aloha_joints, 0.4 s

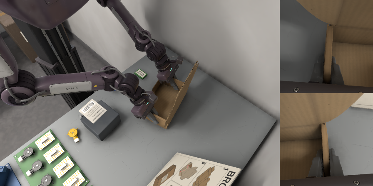R joints -1 10 -50 87 37 -48 19, 459 -41 39, 61 -1 -79, -3 -100 0, 10. L joints -14 14 -22 94 10 -41 17, 462 168 22, 60 -1 -80, -2 -100 0, 9. Torso joints 886. Base. Camera 567 -350 749, -28 46 -84, 87 49 -2
[-0.247, 0.243, -0.383, 1.636, 0.181, -0.719, 0.288, 0.08, -0.020, 0.175, -0.871, 1.513, 0.639, -0.829, 0.333, 0.09, 0.886, 0.000, 0.000, 0.000]

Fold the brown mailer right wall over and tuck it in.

[-0.249, 0.246, -0.388, 1.628, 0.186, -0.692, 0.286, 0.04, -0.015, 0.151, -0.855, 1.434, 0.597, -0.783, 0.366, 0.08, 0.886, 0.000, 0.000, 0.000]
